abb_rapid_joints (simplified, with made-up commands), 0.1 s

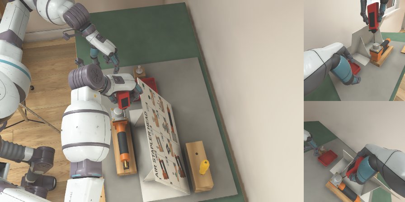R joints 146 26 -74 117 83 -88 68, 597 106 313, 0 1 -100, 91 42 0, 35, tips 22 29 153, 29 85 155, 5 85 154. L joints -8 78 69 140 96 -63 32, 506 312 190, 7 -33 -94, -95 27 -16, 37, tips 22 -19 153, 22 -97 154, 8 -54 93. Torso joints 272. Base. Camera 713 -569 1465, -1 50 -87, 100 4 2
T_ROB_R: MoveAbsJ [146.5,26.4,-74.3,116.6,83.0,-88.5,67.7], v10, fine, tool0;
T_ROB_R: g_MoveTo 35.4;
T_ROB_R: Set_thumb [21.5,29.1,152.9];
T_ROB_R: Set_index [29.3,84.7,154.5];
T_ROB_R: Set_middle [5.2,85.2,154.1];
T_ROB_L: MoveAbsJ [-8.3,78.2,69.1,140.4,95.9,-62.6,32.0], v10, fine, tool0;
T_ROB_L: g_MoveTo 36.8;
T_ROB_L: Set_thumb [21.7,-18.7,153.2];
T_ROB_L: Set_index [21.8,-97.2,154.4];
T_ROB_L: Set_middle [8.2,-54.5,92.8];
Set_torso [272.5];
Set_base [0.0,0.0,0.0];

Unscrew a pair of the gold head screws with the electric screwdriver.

T_ROB_R: MoveAbsJ [146.1,26.4,-74.5,116.9,82.7,-88.3,67.8], v20, fine, tool0;
T_ROB_R: g_MoveTo 20.9;
T_ROB_R: Set_thumb [24.8,65.3,140.1];
T_ROB_R: Set_index [29.0,59.2,146.3];
T_ROB_R: Set_middle [5.9,72.8,149.4];
T_ROB_L: MoveAbsJ [-8.4,78.3,69.1,140.3,95.9,-62.6,31.9], v10, fine, tool0;
T_ROB_L: g_MoveTo 37.1;
T_ROB_L: Set_thumb [21.7,-18.3,153.2];
T_ROB_L: Set_index [21.1,-97.2,154.4];
T_ROB_L: Set_middle [8.7,-54.5,92.9];
